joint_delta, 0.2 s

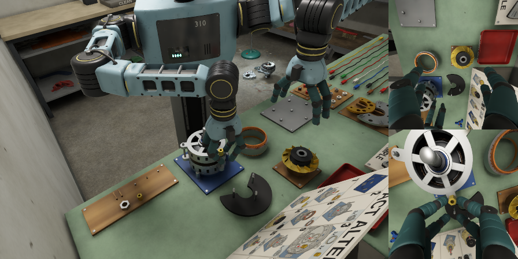R joints 92 8 -91 81 -88 90 153, 462 38 124, 0 0 -100, -18 98 0, 14, tips 19 -17 131, 19 13 131, -19 14 131, -19 -14 131. L joints 127 59 -113 114 -70 91 80, 423 241 220, 0 0 -100, 87 49 0, 110, tips 19 63 131, 19 -63 131, -19 -63 131, -19 63 132. Torso joints 700. Base. Camera 917 -51 611, -76 3 -65, 11 99 -9

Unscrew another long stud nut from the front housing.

R500504499502501500574494t500503499i500493498m500494498r500506498 L500500500500500500500499t500501500i500499500m500499500r500501500 B500500500
